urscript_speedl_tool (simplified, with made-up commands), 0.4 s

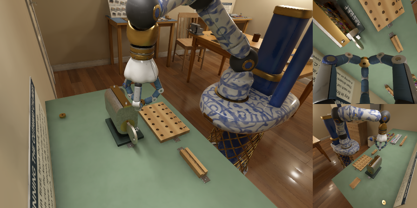R -24 309 431, 0 100 0, 79 0 -62, 20, tips 0 -19 131, 15 9 132, -15 9 132. Base. Camera 514, 4 58 82, 100 -7 0

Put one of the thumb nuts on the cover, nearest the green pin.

speedl(in_tool([0.015, -0.146, 0.000, 0.00, 0.02, -0.50]), a=5)
rq_move(246)
set_thumb([0.000, 0.000, 0.000])
set_index([0.000, 0.000, 0.000])
set_middle([0.000, 0.000, 0.000])
set_base([0.000, 0.000, 0.000])
